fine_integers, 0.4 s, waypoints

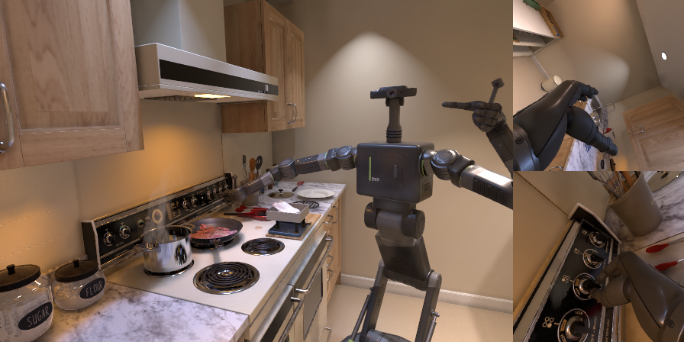R 322 -906 125, 42 -89 -18, -90 -39 -17, 0, tips 15 37 124, 17 53 126, 6 45 62, -10 43 56, -22 41 51. L 394 370 578, 83 -53 17, -55 -83 11, 96, tips 15 12 123, 21 -106 124, 4 -106 125, -13 -107 122, -28 -104 102. Base. Camera 1388 646 567, -65 -74 -16, -74 67 -4
32185,-90575,12475,16286,-12407,15145,0,1471,3686,12431,1674,5295,12558,627,4531,6242,-1009,4277,5615,-2204,4144,5080,39408,37040,57833,17026,-3904,19610,9600,1503,1197,12309,2111,-10565,12424,399,-10618,12530,-1256,-10691,12154,-2816,-10436,10223,0,0,0

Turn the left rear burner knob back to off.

32151,-90577,12452,16296,-12400,15144,444,1441,3127,12453,1560,5983,12574,627,4449,6289,-1009,4277,5715,-2204,4144,5180,39396,37032,57837,17032,-3896,19601,9600,1501,1195,12310,2111,-10562,12425,399,-10616,12531,-1257,-10691,12154,-2816,-10435,10224,4,-2,-5
